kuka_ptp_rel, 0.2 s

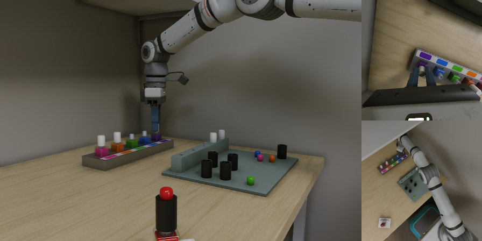R joints 15 72 40 0 68 140, 782 -193 68, 0 0 -100, -42 91 0, 17. Torso joints 520. Camera 239 583 225, 50 -85 -14, -86 -51 1

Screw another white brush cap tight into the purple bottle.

PTP_REL {A1 0.03, A2 -0.36, A3 0.76, A4 0.06, A5 -0.46, A6 14.67}
GRIP(32.3)
